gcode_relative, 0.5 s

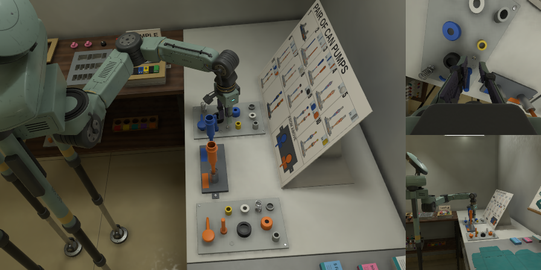R 710 88 73, 0 0 -100, 27 -96 0, 24. Base. Camera 505 -793 1053, 8 64 -77, 98 -20 -7

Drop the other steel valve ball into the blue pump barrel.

G91 G1 X1.6 Y-0.7 Z-41.3
